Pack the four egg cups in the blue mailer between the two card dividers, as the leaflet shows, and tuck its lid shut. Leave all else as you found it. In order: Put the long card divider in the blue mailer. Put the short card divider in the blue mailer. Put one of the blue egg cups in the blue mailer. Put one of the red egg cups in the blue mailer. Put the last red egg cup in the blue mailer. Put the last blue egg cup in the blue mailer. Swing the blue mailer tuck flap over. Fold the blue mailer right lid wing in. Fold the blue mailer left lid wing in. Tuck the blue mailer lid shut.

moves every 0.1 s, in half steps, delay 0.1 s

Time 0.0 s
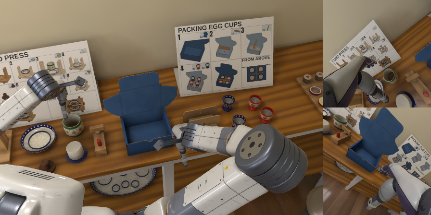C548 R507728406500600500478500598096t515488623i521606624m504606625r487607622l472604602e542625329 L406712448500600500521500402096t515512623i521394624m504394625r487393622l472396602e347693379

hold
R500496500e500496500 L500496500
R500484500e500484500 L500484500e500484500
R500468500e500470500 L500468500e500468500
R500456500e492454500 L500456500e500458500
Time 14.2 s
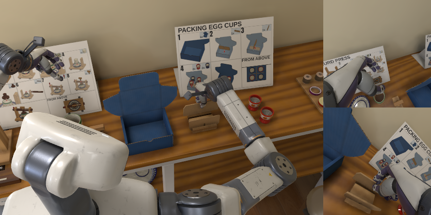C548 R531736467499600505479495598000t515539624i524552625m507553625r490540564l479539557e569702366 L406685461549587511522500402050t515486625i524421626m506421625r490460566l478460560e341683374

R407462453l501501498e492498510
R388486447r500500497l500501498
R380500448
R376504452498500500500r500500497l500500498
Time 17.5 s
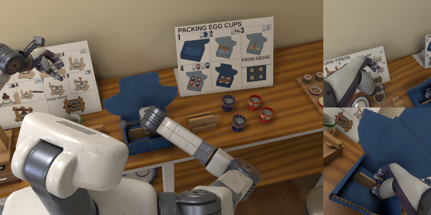C548 R477750447498600507481493598014t515531624i525560625m507561625r490542558l479541552e549718371 L406685461549587511522500402050t515486625i524421626m506421625r490460566l478460560e341683374

R500496500l500499503
R500480500r500500504
R500460500r500500502l500500502
R502440500r500500502
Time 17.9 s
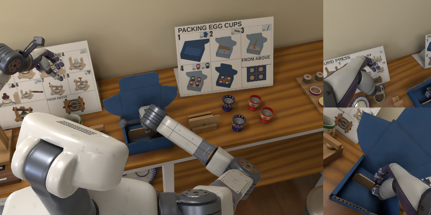C548 R477748447498600507481493598017t515531624i524562625m506563625r490541563l478540556e549717371 L406685461549587511522500402050t515486625i524421626m506421625r490460566l478460560e341683374

R510432500r500500502l500500502
R544442507r500500502e534466507
R580460512r500499501l500500501
R609478517498498500500r500499501
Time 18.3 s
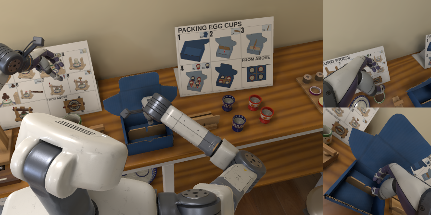C548 R482734448498600507481492598017t515531624i524562625m506563625r490541565l478540558e552712373 L406685461549587511522500402050t515486625i524421626m506421625r490460566l478460560e341683374

R617492514
R621498516498498500500l501499501
R617498516498498498500
R611502517
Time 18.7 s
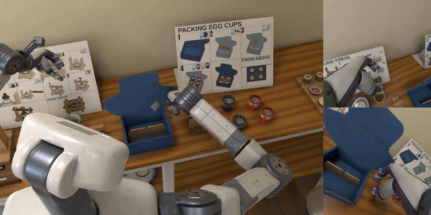C548 R507732451498600506480494598017t515531624i524562625m506563625r490540566l479539559e566706366 L406685461549587511522500402050t515486625i524421626m506421625r490460566l478460560e341683374

R598512513
R572526510500498500500
R542534507
R518526503
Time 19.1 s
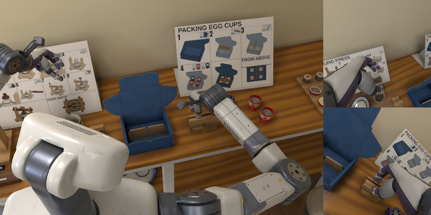C548 R525736453499600505479495598017t515531624i524562625m506563625r490540566l479539560e575701358 L406685461549587511522500402050t515486625i524421626m506421625r490460566l478460560e341683374

hold
hold
hold
hold
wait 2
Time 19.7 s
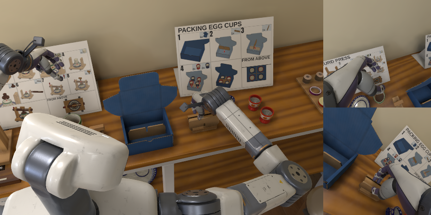C548 R526738453499600505479494598017t515531624i524562625m506563625r490540566l479539560e575701357 L406685461549587511522500402050t515486625i524421626m506421625r490460566l478460560e341683374

hold
R498500500
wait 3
R500522500t500499500i500501500m500501500
R500544500
R500554500
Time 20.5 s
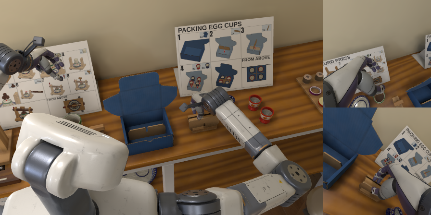C548 R526738453499600506479494598017t515531624i524562625m506563625r490540566l479539560e575702357 L406685461549587511522500402050t515486625i524421626m506421625r490460566l478460560e341683374

R502544502
R502526500
hold
hold
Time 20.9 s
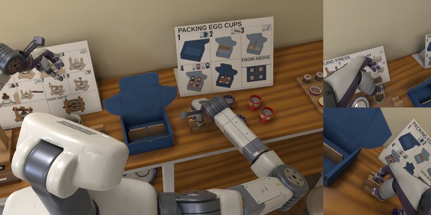C548 R526749453499600505479495598019t515530624i524563625m506564625r490540566l479539560e574705356 L406685461549587511522500402050t515486625i524421626m506421625r490460566l478460560e341683374

hold
hold
Rt500505500i500495500m500495500
hold
Rt500505500i500494500m500495500
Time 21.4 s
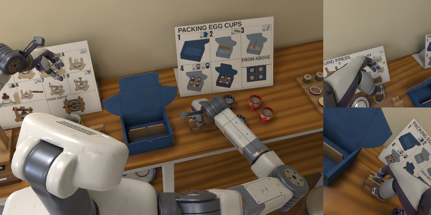C548 R526749453499600505479494598014t515532624i524561626m506561625r490540566l479539560e574705355 L406685461549587511522500402050t515486625i524421626m506421625r490460566l478460560e341683374

Rt500504500i500494500m500495500
Rt500504500i500494500m500495500
Rt500504500i500494500m500495500
Rt500504500m500495500
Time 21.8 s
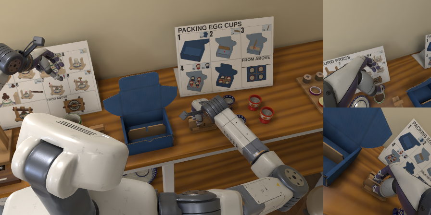C548 R526749453499600505479494598003t515537625i524554626m506555625r490540566l479539560e574705355 L406685461549587511522500402050t515486625i524421626m506421625r490460566l478460560e341683374

Rt500505499i499497499m500498499
Rt501513495i498494497m500496497r500500497l500501498
Rt502520491i497491495m499493495l501500497
R500496500500498500500i497490495m499492495r500500497l501500497
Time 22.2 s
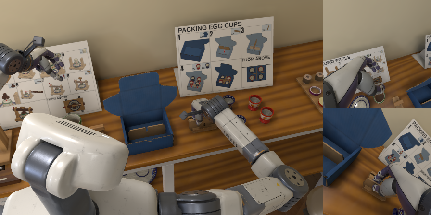C548 R526749453499600505479494598000t515539624i524553626m506554625r490540565l479539558e574705355 L406685461549587511522500402050t515486625i524421626m506421625r490460566l478460560e341683374

R500476500500494500500t502519493i497489496m499491496r500500497l501500497e508482506
R500450500500488500500r500500497
R500426500500468500500r500500497l500500498
R498414498500446500500t503519492r500500497l500500498
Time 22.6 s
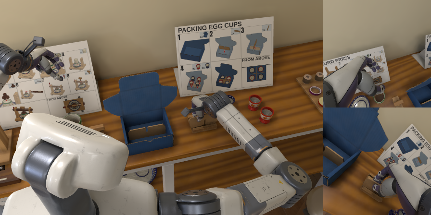C548 R526742453499600505472495596000t515539624i523553626m506553625r491540561l479539555e575702356 L406685461549587511522500402050t515486625i524421626m506421625r490460566l478460560e341683374

R488422492500432500500
R471438483498428500500r500501498l500501498
R447464470498428502500
R429486460500428502500
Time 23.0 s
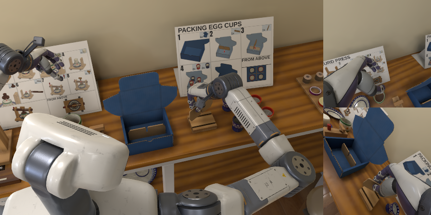C548 R522727451497600504431495572000t515539624i523553626m506553625r491540558l479540553e577695360 L406685461549587511522500402050t515486625i524421626m506421625r490460566l478460560e341683374

R415498463500428500500r499501499l500501499
R409502471500428500500
R405504479498428500500
R403504481498430500500r500501499l500501499
